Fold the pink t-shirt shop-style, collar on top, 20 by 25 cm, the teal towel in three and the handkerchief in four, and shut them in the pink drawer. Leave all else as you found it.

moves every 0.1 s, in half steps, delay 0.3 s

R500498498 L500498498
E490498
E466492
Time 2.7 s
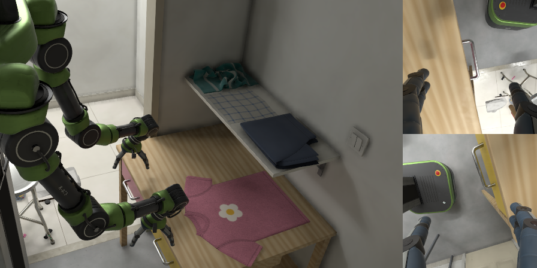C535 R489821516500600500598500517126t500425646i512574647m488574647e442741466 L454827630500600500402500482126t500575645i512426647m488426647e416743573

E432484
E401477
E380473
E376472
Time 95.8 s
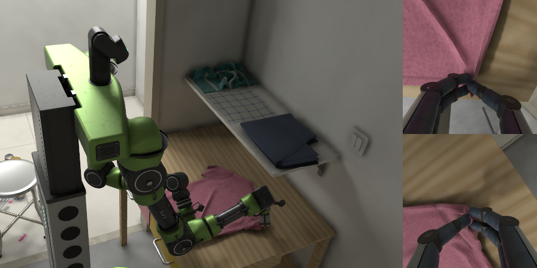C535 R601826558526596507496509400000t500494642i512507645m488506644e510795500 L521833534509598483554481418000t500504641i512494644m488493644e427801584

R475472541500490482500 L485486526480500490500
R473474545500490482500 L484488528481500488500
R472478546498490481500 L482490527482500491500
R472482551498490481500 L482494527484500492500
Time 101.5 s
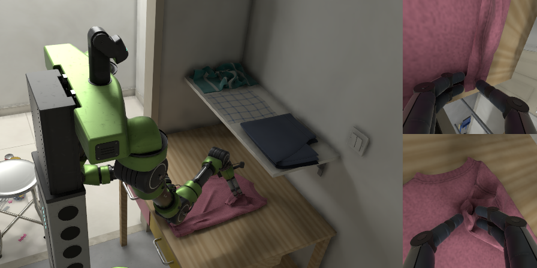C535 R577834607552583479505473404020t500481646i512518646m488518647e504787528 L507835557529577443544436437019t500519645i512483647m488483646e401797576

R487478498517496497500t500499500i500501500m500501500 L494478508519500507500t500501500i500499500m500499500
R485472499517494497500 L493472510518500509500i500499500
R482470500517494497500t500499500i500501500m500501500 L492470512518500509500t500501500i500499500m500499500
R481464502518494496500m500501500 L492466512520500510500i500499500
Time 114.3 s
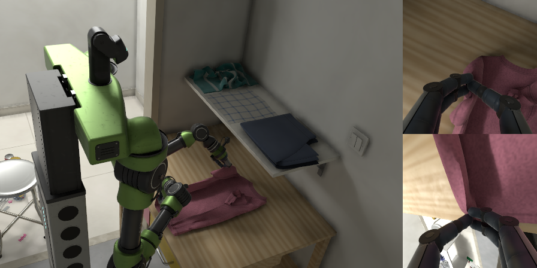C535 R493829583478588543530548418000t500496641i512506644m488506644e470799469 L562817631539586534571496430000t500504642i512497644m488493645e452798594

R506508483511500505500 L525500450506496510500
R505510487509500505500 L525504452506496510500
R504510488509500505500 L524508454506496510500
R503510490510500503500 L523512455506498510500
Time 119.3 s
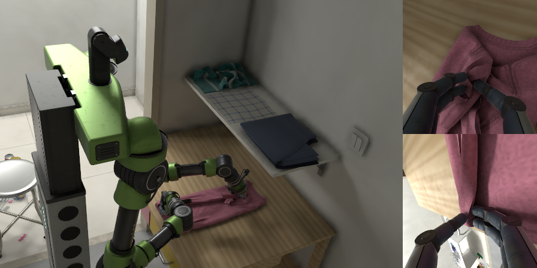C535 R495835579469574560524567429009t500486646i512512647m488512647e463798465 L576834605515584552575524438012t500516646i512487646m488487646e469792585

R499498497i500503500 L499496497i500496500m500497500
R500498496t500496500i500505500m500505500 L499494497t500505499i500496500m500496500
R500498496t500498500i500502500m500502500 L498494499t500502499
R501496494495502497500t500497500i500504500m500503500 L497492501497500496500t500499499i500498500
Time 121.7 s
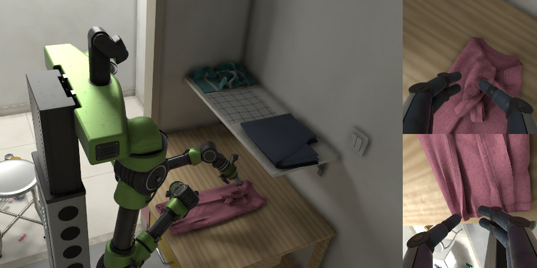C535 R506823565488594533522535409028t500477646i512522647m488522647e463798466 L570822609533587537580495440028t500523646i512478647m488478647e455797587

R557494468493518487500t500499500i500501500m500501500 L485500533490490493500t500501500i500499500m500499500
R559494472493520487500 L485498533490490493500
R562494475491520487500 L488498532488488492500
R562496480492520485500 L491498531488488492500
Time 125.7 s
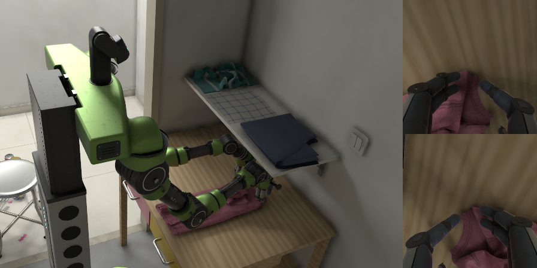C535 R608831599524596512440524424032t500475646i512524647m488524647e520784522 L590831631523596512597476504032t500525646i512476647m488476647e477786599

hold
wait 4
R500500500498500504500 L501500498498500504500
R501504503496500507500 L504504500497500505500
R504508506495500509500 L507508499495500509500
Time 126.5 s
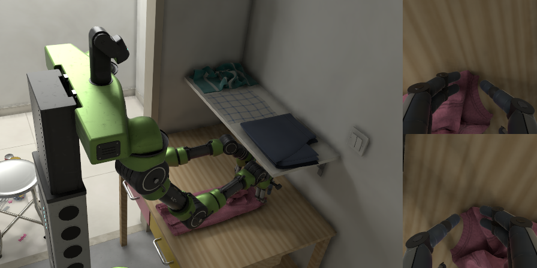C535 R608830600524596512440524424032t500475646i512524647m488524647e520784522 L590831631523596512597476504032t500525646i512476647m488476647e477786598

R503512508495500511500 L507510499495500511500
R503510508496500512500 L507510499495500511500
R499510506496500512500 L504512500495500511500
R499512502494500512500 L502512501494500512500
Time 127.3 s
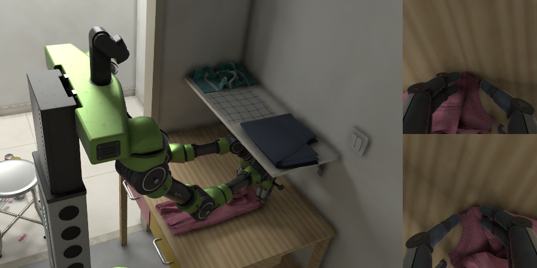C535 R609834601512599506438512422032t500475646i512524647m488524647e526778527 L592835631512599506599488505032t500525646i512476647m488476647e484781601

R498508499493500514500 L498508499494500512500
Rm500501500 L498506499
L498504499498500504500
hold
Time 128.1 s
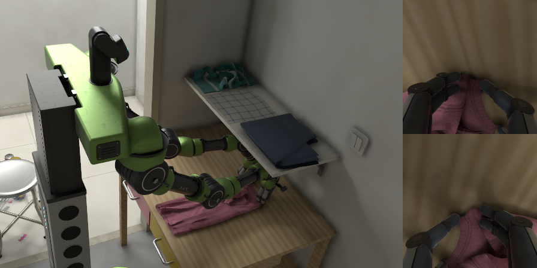C535 R609837602499600499437499422031t500475646i512524647m488523646e533768532 L592837631499600500600501505032t500525646i512476647m488477646e493772604

Rt500508498i500494499m500495499 Lt500491497i500506498m500505499
Rt500509497i500493498m500494498 Lt500489497i500508498m500508499
Rt500508497i500493498m500493498 Lt500490497i500508498m500508498
Rt500508497i500493498m500493498 Lt500490497i500509498m500510498
Rt500507498i500494499m500493499 Lt500491497i500509498m500509498
Rt500510497i500492498m500491498 Lm500508499
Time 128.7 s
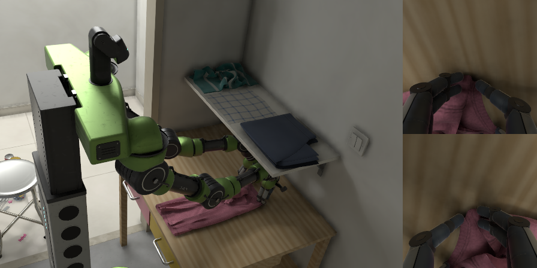C535 R609837602499600499437499422018t500483644i512519645m488519645e533768532 L592838631499600500600501505017t500516643i512482645m488481645e493772604

Rt500510496i500491497m500491497 Lt500494499i500506499m500507499
Rt500509497i500491498m500492498
Rt500506498m500494499 Lt500496499i500504499m500506498
R499500497t500503500 Li500504500m500505499
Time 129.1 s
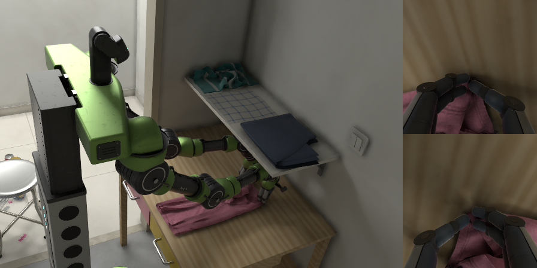C535 R609837602499600500437499422000t500493641i512510643m488510643e533768532 L592838631499600500600501505000t500507640i512492643m488489644e493772604

Rt500501501i500498500m500498500 Lt500495498i500505499m500507498
Rt500490505i500507503m500507503 Lt500493497i500506498m500508497
Rt500496503i500502502m500502502
Rt500493504i500504503m500504503 Lt500494498m500507498
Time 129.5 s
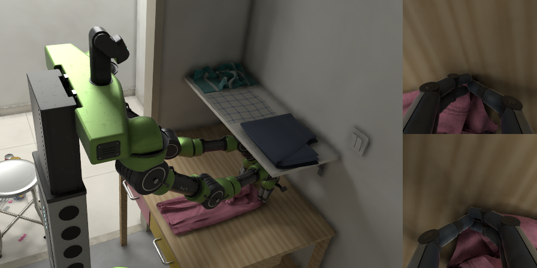C535 R609838601499600500437499422000t500497640i512506643m488506643e533768532 L592838631499600500600501505000t500505641i512494643m488491644e493773604

Rt500499501i500500501m500501501 Li500503499
Rt500505498i500496498m500497499 Lt500495498m500506498
Rt500512495i500491496m500493497 Lt500493497i500505498m500508497
Rt500517491i500486494m500488495 Lt500487493i500510495m500513494
Rt500516491i500487494m500488494 Lm500514494
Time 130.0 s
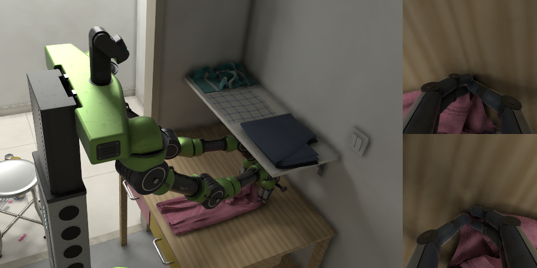C535 R609838601499600500437499422002t500490644i512510646m488508645e533768532 L592838631499600500600501505000t500504641i512496643m488492644e493773604

Rm500488495 Lt500487492i500510495
Ri500489495 Lt500487493
hold
hold
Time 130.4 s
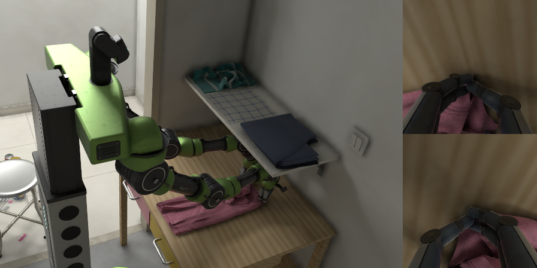C535 R609838601499600500437499422000t500499640i512503643m488503643e533768532 L592838631499600500600501505000t500503641i512497643m488492644e493773604

Rt500513493 Lm500514494
Ri500489495 Li500510496
Rm500489495
Lt500486493
Ri500488494m500488494 Li500510495
Lt500486492m500515494
R496498498501500498500t500514492 L498500499501500498500t500486492
R495494497505500491500 L495496497505500491500
R493490496508500484500 L493492496509500482500
R489486495511500479500 L489488495511500479500i500511495
R488484494512500477500 L488484494512500477500m500515493
R484484492512500477500 L486482493512500477500t500485492m500515493
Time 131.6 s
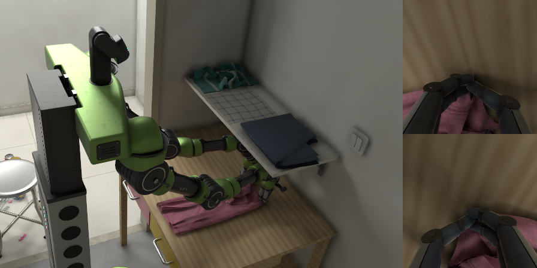C535 R609837601500600500437501422000t500499641i512503644m488503644e532770531 L592837631501600501600499505000t500503641i512498643m488492645e492774604

R484482492512500477500 L484482492512500477500
R480480490512500477500 L481480488512500477500
R479478489511500479500 L480480487511500479500m500515493
R473478486511500479500 L475476487511500479500
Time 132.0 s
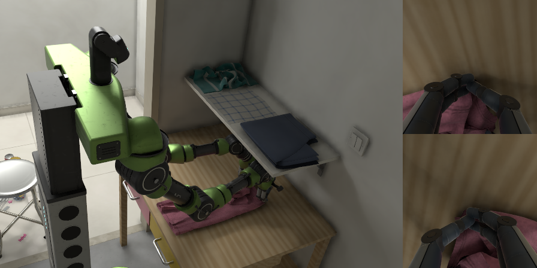C535 R608835601514599508438515423000t500499641i512503644m488503644e524780525 L591835630514599508599485505000t500503641i512498644m488493645e482783600

R471474485511500479500 L471474485511500479500
R468474484511500479500t500510495i500491496m500491496 L466472483511500479500
R470474485510500480500t500504498i500496498m500496498 L468474484510500480500i500511494
R479482489t500498501i500501501m500501501 L479484489m500515493
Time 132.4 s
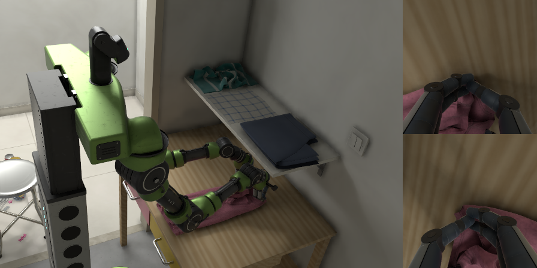C535 R605831599528595515441529424000t500499641i512503644m488503644e515787519 L588831629528595514596471503000t500502641i512498644m488493645e472790596

Rt500494503i500504502m500504502 L491492495503500495500
Rt500495502 L498498499
hold
Rt500499500i500501500m500501500
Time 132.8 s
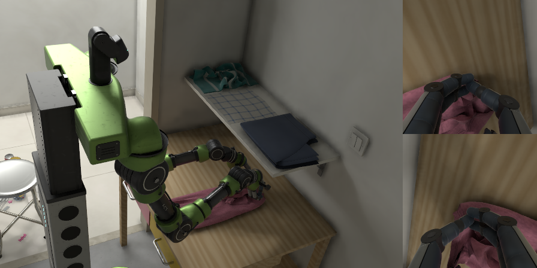C535 R600827597539590520446540426000t500498642i512504644m488504644e507793512 L583827626539590520592460501000t500502641i512498644m488494645e462795593

Rt500510496i500493497m500493497
R498498499t500509496i500494497m500494497
R502500501498500504500t500502499i500498499m500498499
R505500503496500507500t500490502i500507501m500507501
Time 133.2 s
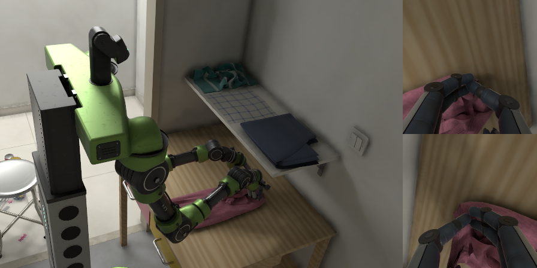C535 R600827597539590520446540426000t500493644i512507646m488507646e506793512 L583827626539590520592460501000t500502641i512498644m488494645e462795593

R509500505496500507500t500488503i500509502m500510502
R506502505496500507500t500487503i500511502m500511502
R506502505496500507500i500508501m500508501
R505502503495500509500t500492500i500508500m500508500
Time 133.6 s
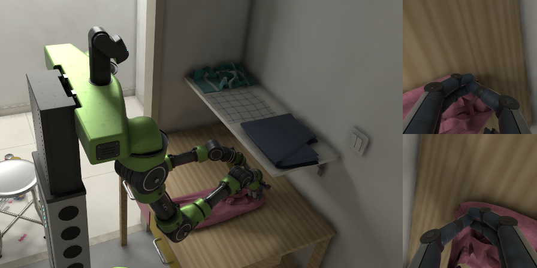C535 R600827597537591519445538426000t500495643i512506645m488506645e508792513 L583827626539590520592460501000t500502641i512498644m488494645e462795593

R505504503496500507500t500495500m500505500
R505506503496500507500t500493500i500507500m500507500
R504506505496500507500
R506506505495500511500
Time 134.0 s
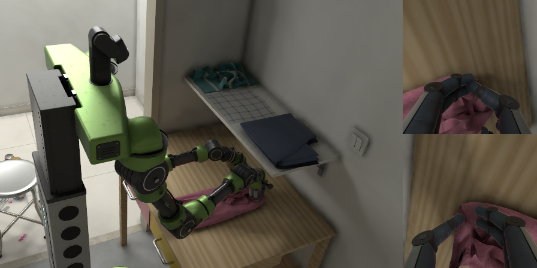C535 R601827598533593517443534425019t500482646i512517646m488517647e511790516 L583827626539590520592460501000t500502641i512498644m488494645e462795593

R506508505493500514500
R509510505492500516500
R507514504492500516500
R505516503491500518500
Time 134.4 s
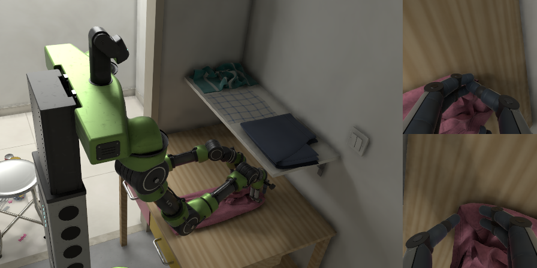C535 R603829599528595515441529424031t500475646i512523647m488524647e514788518 L583827626539590520592460501000t500502641i512498644m488494645e462795593

R505516503491500518500
R504516502491500518500
R500514500492500516500
R500512500493500514500
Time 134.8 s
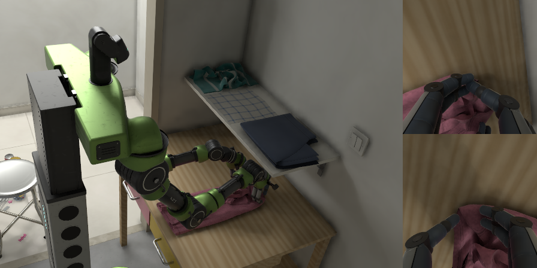C535 R604832600517598509439518423032t500475646i512524647m488524647e519784522 L583827626539590520592460501000t500502641i512498644m488494645e462795593

R500510500494500512500
R500510500494500512500
R498510499494500512500
R498508499495500511500
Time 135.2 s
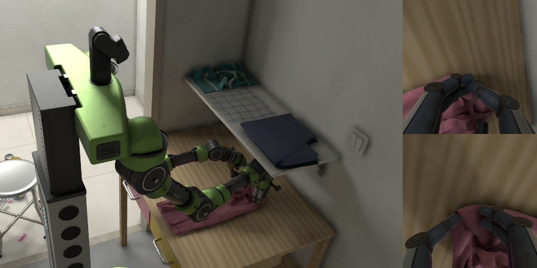C535 R604835600507600504437507422032t500475646i512524647m488524647e525779526 L583827626539590520592460501000t500502641i512498644m488494645e462795593

hold
hold
hold
Rt500501500
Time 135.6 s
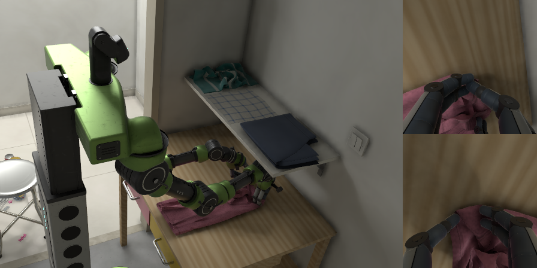C535 R604837600499600500437499422032t500475646i512524646m488524646e529774529 L583827626539590520592460501000t500502641i512498644m488494645e461795593

Rt500505499i500497500m500498500
Rt500509498i500494499m500495499
Rt500510497i500492498m500493498
R498500499500500500500t500510497i500492498m500492498
Ri500493499m500493499
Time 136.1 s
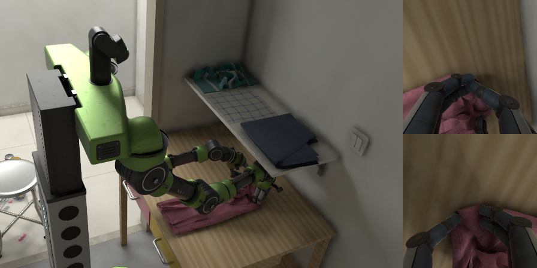C535 R604837600498600499437498422028t500477645i512523646m488523646e529773530 L583827626539590520592460501000t500502641i512498644m488494645e461795593

Rt500503500i500496500
Rt500500501i500499501m500498501
Rt500499501
Rt500499501m500500501
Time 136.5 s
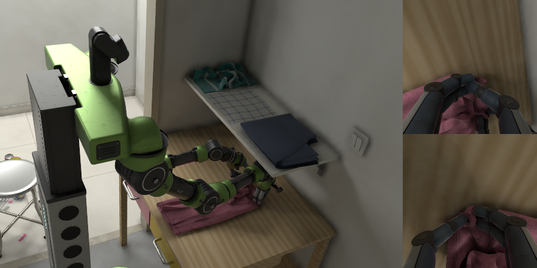C535 R604837600498600499437498422010t500487642i512514645m488515645e529773530 L583827626539590520592460501000t500502641i512498644m488494645e462795593

Rt500501500i500499500m500498500
hold
Rt500505499i500496499m500495499
Rt500509497i500493498m500492498
R498500499t500514494i500488496m500488496
Rt500513494i500488496m500488496
R498500499t500512494i500489495m500489495
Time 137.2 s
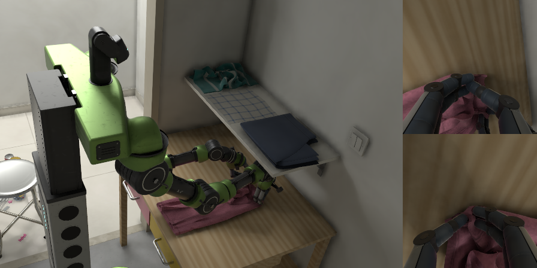C535 R604837600498600499437498422007t500489643i512513645m488513645e529773530 L583827626539590520592460501000t500502641i512498644m488494645e462795593

Rt500511495i500489496m500490496
Rt500514493i500487495m500487495
Rt500514492i500486494m500487494
Rt500515492m500486494
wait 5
R496492495505500489500
R492484494511500479500 L496498498501502498500
R486478488515500471500 L495498497502502496500
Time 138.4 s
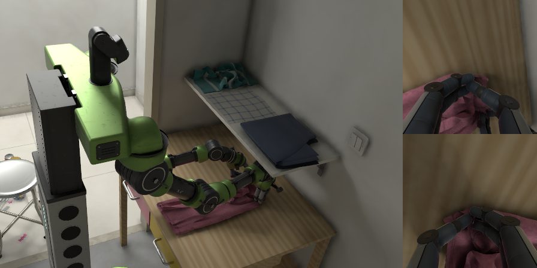C535 R604838600498600499437498422000t500494641i512508645m488508644e529773530 L583827626539590520592460501000t500502641i512498644m488494645e462795593

R484474487516500468500 L493496496504502497500
R480472486515498470500 L493494496504502497500
R480472486513496471500 L491494495
R479470485512494472500 L489496495502502496500
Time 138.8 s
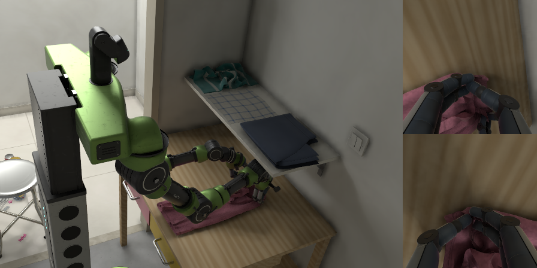C535 R603835599510599505438511422000t500495641i512508645m488508644e523780525 L582827626541589521591459500000t500502641i512498644m488494645e461795592

R476472481512492472500 L489494495
R472472481512492472500 L489492495504502497500
R470472480511494474500 L488490494504502497500
R468472479506494479500 L484492492505502496500
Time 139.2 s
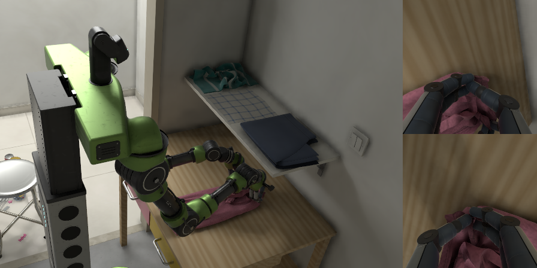C535 R600830596528595514444528422000t500495641i512508645m488507644e513789517 L581826625542588521590457498000t500502641i512498644m488494645e459796592

R468474479504494484500 L482490491504502493500
R468476479503496486500 L479488489505500491500
R467476481504496488500 L474486489505500491500
R463476479504496488500 L469486486505500491500
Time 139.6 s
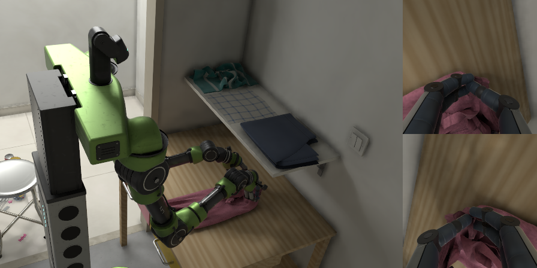C535 R595825593541589521452541422000t500495641i512508645m488507644e503795509 L579825624544587523589455496000t500502641i512498644m488494645e456797591

R462476478502494487500 L466484483505502491500
R460476477502494487500 L463480481506502492500
R460478477502496487500 L459478479506502492500
R460478477504496488500 L455478477505500491500
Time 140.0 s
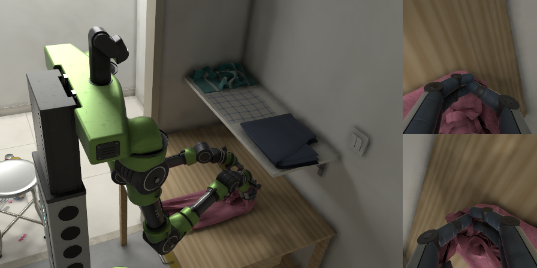C535 R589820589548585524458546422000t500495641i512508645m488507644e496798503 L574822622549583525587450495000t500502641i512498644m488494645e450799589

R458480476504496488500 L452476475505500491500
R455480475501494489500 L448476474505500491500
R452480475501496489500 L447474473506502492500m500515493
R450480475502496487500 L445472472505502491500
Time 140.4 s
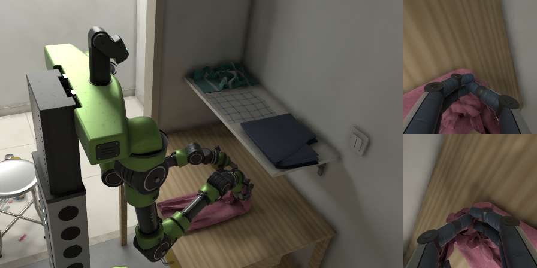C535 R582816585553580527464550421000t500495641i512508645m488507644e489800496 L567818618554580527584446492000t500502641i512498644m488494645e441800587

R454482476504496488500 L447472473505500491500
R469488482502496492500 L463482481504500493500
R485494490 Lt500485492
L496498498
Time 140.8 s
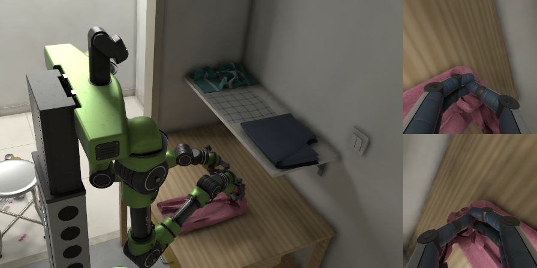C535 R574813581558576530470554421000t500495641i512508645m488507644e482801489 L557813614558576530581442490000t500502641i512498644m488494645e429801584

R500498500
Li500512494
hold
hold
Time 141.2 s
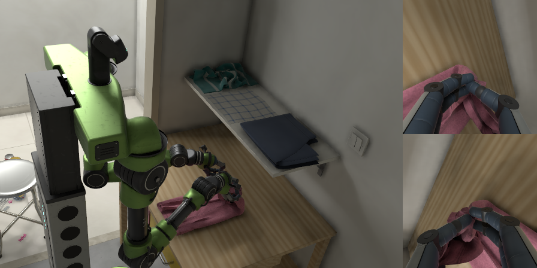C535 R571812579559574531473555421000t500495641i512508645m488507644e478801485 L554812612560574531579440489000t500502642i512498644m488494645e424801583

hold
R498500499 Lt500485491
hold
L498498499
